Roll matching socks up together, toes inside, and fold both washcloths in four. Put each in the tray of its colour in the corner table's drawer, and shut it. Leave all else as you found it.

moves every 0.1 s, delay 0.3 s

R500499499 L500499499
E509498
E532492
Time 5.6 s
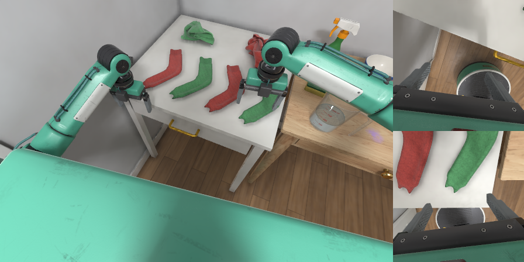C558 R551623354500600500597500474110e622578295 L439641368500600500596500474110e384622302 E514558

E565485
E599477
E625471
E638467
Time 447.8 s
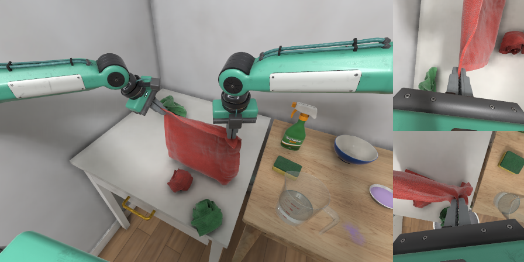C542 R526596354508598515599493493003e600521298 L472594384547582533460553425003e366541319 E517542

R499505512 L499505512
R500505511 L500505512
R502505511 L501505512
R503505512 L503506512e509498509
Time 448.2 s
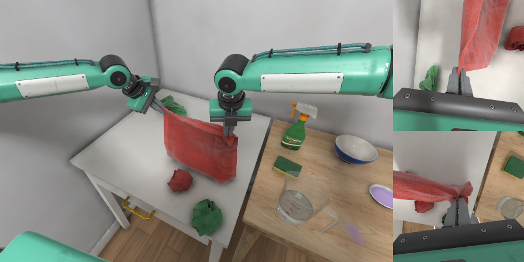C542 R525599359508598515599493493003e597524301 L470597389547582533460552425003e368542321 E517542

R504506512 L504506511e509498509
R505506511 L505505511e510500510
R506505510 L505505511e510501510
R506505511 L505505511e509501509
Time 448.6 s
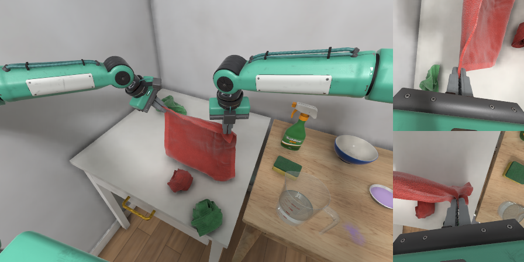C542 R525602365508598515599493493003e595527303 L471600395547582532460552425003e370542324 E517542

R506505511 L505506511e511501510
R505505511 L505506510
R505504509 L505505509
R504503507 L504503508501500500500
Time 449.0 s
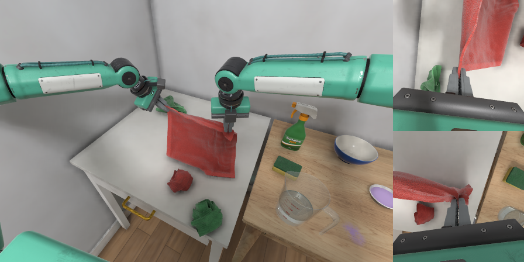C542 R527605370508598515600493493003e594530304 L473603400547582533460553425003e374543327 E517542

R503502505 L503502505
R503501503e496501502 L502501503
R502500501
hold
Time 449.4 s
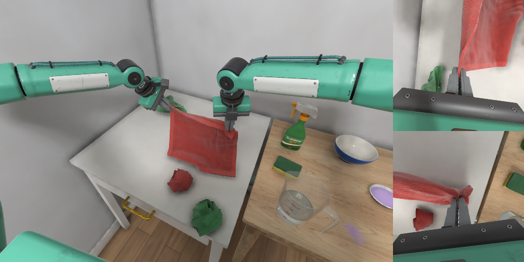C542 R529607374508598515599493493003e593532305 L475605405547582533460553425003e377543330 E517542

hold
hold
hold
hold
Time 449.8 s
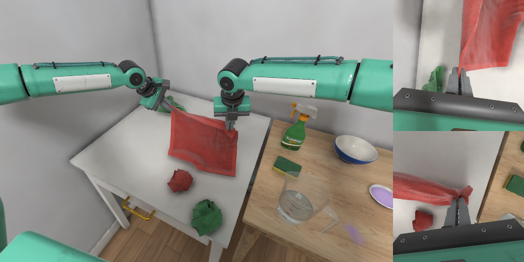C542 R529608376508598515599493493003e592533305 L475606406547582533460553425003e378543331 E517542

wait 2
R500498498 L500497497
R500497497 L499495496
R499495496 L498492494
R499494495 L498490492
R498494494500499500500 L497488490
R498493493 L497486489
R498493493 L497485488
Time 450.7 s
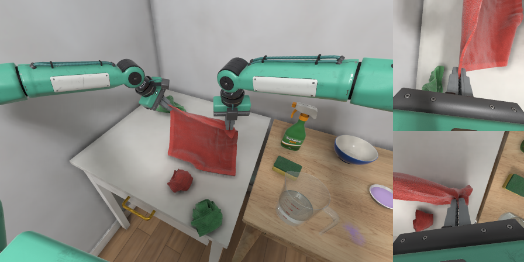C542 R529607375508598515599493493003e592532305 L474605405547582533460553425003e377543330 E517542

R498493493 L497485488
R497493493 L497486488
R497493492 L497486487
R498493492 L497486486
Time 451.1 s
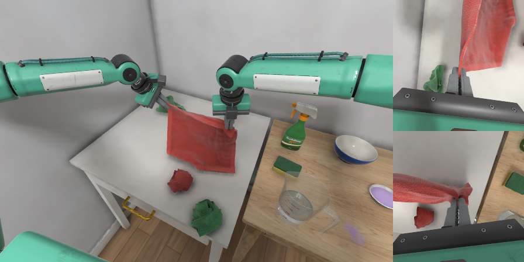C542 R528604373508598516600493494003e593530304 L473600401547582533460553425003e374542327 E517542

R498493492 L497487485e494496493
R498492492 L497488486e494496493
R498493492 L497488486e495497494
R499494493 L498489488
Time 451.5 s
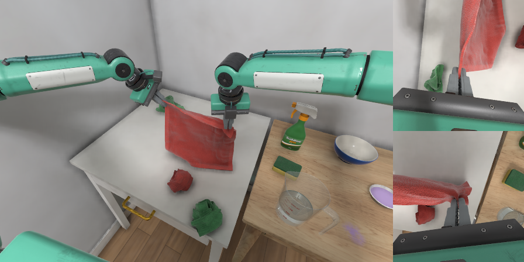C542 R527602370508598515600493494003e593529304 L471594396547582533460553425003e370541324 E517542

R499495494 L498491489
R500496496 L499493492
R500497497 L500494494
L500497496
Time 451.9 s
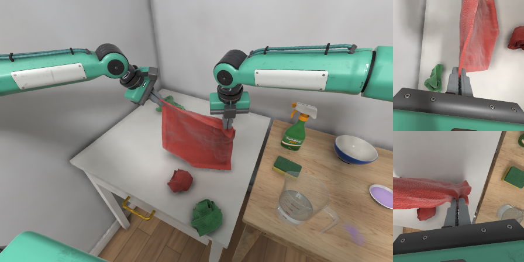C542 R525599368508598515600493494003e594527303 L470590391547582533460553425003e368540320 E517542

hold
hold
hold
R501499498
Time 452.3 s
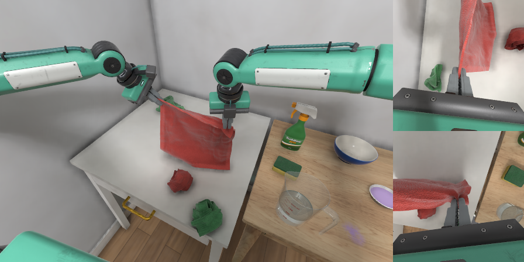C542 R525598367508598515600493494003e594526303 L469588389547582533460553425003e366540319 E517542

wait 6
R501502502 L502498500
R501506507 L503499501
R502511512 L505499502
R503515515 L507500504
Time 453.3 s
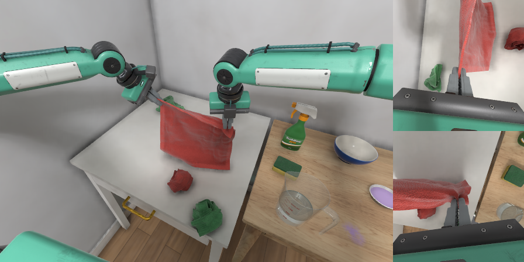C542 R525598367508598515600493494003e594526303 L469588389547582533460553425003e366540319 E517542

R503519519e489515508 L508500506
R504522523e486517509 L510501508
R505523526 L511502513
R507522525 L512505517
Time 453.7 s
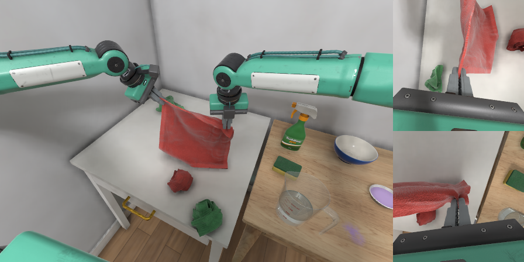C542 R526604373508599515600493494003e592530305 L471588391547582533460553425003e368539321 E517542

R509519522 L513509523e520498518
R510515518 L513512527e523499520
R511511513 L511515528e523503520
R511508510 L510518527e522507519
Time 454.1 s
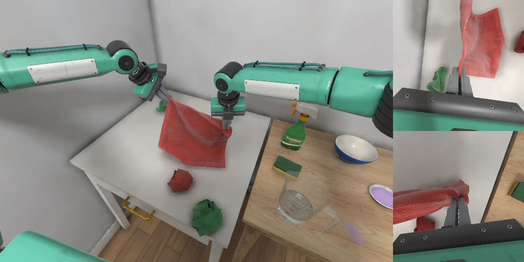C542 R528614384508599515600493494003e587538308 L476590397547582533460553425003e373539325 E517542

R511506507500499500500 L509521525e522508518
R510505505 L508524521
R509503503 L506523517
R508502502 L504519513
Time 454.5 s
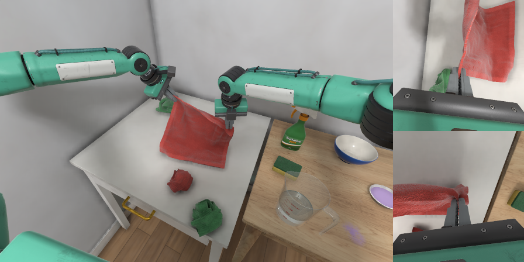C542 R533619390508599515600493494003e585543310 L481598409547582533460553425003e382539333 E517542

R507501501 L503514509
R505500500 L503510506
hold
R501499499
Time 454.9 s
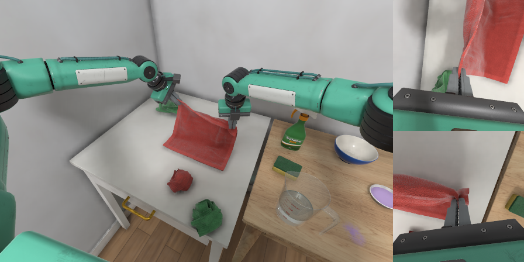C542 R536621392508599515600493495003e586545309 L483607417547582533460553425003e388543338 E517542

hold
L500499499
hold
hold
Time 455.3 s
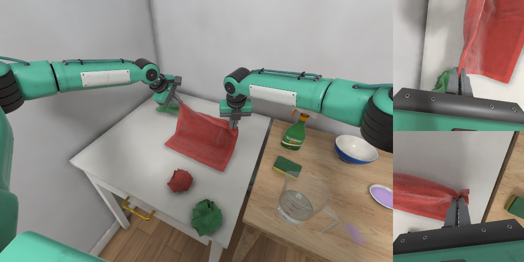C542 R537621392508599515600493494003e586545309 L483610418547582533460553425003e390545339 E517542

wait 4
R501500499 L501500500
R501501500500499500500 L501502502
R501502502 L502505505500501500500
R501503503499498500500 L503507508500502500500
R501504504499498500500 L503509510
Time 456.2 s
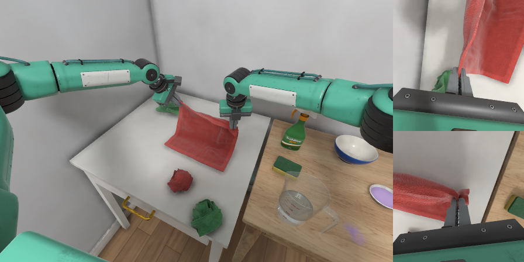C542 R537621392508599515600493495003e586546310 L483610419547582533460553425003e390545339 E517542

R501505504499497500500 L503511512500502500500
R501505505500497500500 L503512512
R501505505500497500500 L503512512500502501500e516510509
R501505504499497500500 L504511512e517510509
